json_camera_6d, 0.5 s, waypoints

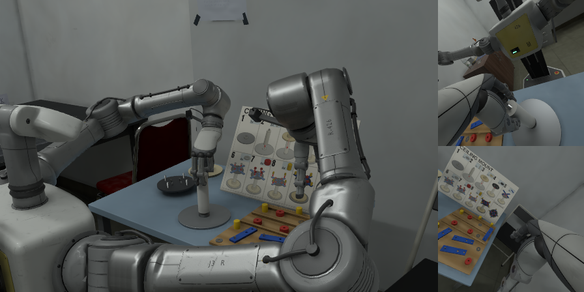R 200 78 931, 4 95 31, 68 -26 68, 104, tips 9 -10 133, 25 112 135, 7 113 135, -11 113 131. L -48 93 1274, 3 95 32, 26 -32 91, 30, tips 14 -25 134, 26 -73 136, 6 -71 135, -11 -47 60. Base. Camera 611, -5 -95 -31
{"right": {"position": [0.200, 0.078, 0.931], "rotation": [-0.729, -0.183, 0.660, 0.683, -0.256, 0.684], "gripper": 0.104, "thumb": [0.009, -0.010, 0.133], "index": [0.025, 0.112, 0.135], "middle": [0.007, 0.113, 0.135], "ring": [-0.011, 0.113, 0.131]}, "left": {"position": [-0.048, 0.093, 1.274], "rotation": [-0.966, -0.057, 0.252, 0.257, -0.317, 0.913], "gripper": 0.030, "thumb": [0.014, -0.025, 0.134], "index": [0.026, -0.073, 0.136], "middle": [0.006, -0.071, 0.135], "ring": [-0.011, -0.047, 0.060]}, "base": [0.000, 0.000, 0.000]}

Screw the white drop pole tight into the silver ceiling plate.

{"right": {"position": [0.200, 0.078, 0.932], "rotation": [-0.729, -0.181, 0.660, 0.683, -0.256, 0.684], "gripper": 0.104, "thumb": [0.009, -0.010, 0.133], "index": [0.025, 0.112, 0.135], "middle": [0.007, 0.113, 0.135], "ring": [-0.011, 0.113, 0.131]}, "left": {"position": [-0.048, 0.093, 1.277], "rotation": [-0.681, 0.241, -0.691, -0.732, -0.191, 0.654], "gripper": 0.038, "thumb": [0.014, -0.024, 0.134], "index": [0.026, -0.077, 0.136], "middle": [0.006, -0.078, 0.135], "ring": [-0.011, -0.045, 0.070]}, "base": [0.000, 0.000, 0.000]}
